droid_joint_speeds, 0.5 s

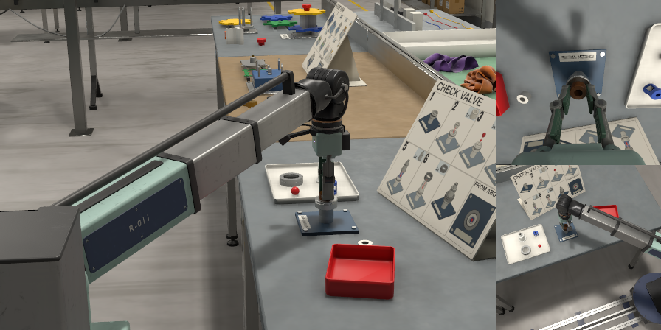R joints 41 99 162 162 0 -99 48, 630 -512 79, 0 0 -100, 100 1 0, 28. Torso joints 590. Base. Camera -1020 -263 673, 95 -5 -31, -6 -100 -2

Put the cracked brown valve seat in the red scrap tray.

[0.10, 0.11, -0.027, -0.027, 0.00, -0.11, -0.10, 1.00, 0.000, 0.000, 0.000, 0.000]
